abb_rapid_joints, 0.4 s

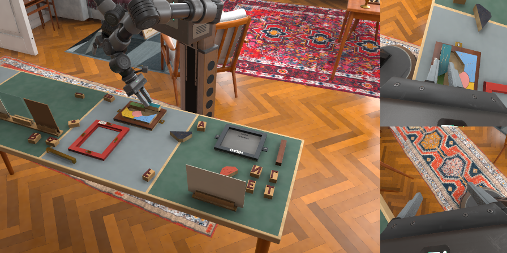R joints 111 2 -132 134 -74 11 125, 350 -260 90, -4 -57 -82, -100 8 0, 110. L joints 106 2 -140 98 -74 24 106, 460 262 57, -24 54 -81, 91 41 0, 22. Torso joints 725. Base. Camera 1228 1342 959, -54 -57 -62, -73 69 0
T_ROB_R: MoveAbsJ [111.0,1.6,-131.7,134.0,-74.3,10.6,124.7], vmax, fine, tool0;
T_ROB_R: g_MoveTo 110.0;
T_ROB_L: MoveAbsJ [106.2,2.2,-140.3,97.7,-74.3,23.8,106.4], vmax, fine, tool0;
T_ROB_L: g_MoveTo 22.0;
Set_torso [725.3];
Set_base [0.0,0.0,0.0];

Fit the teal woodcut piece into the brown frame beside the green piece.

T_ROB_L: MoveAbsJ [104.6,1.8,-140.6,96.5,-74.1,23.1,106.5], vmax, fine, tool0;
T_ROB_L: g_MoveTo 16.2;
Set_base [0.2,0.0,0.0];
